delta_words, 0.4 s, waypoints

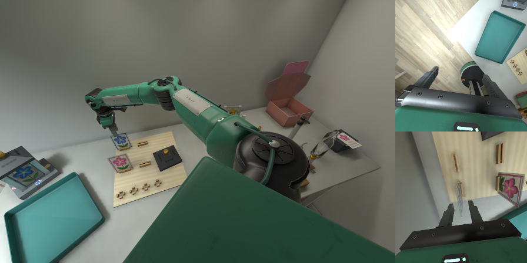R -446 561 567, 0 100 -1, 34 0 -94, 36. L -657 256 -111, 0 100 0, 55 0 84, 110. Base. Head -57 44. Camera 718, 0 70 71, 100 0 0

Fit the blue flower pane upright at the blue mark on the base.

R right 2 down 46 away 2 tipaway 0 L right 0 tipaway 0 B500500500
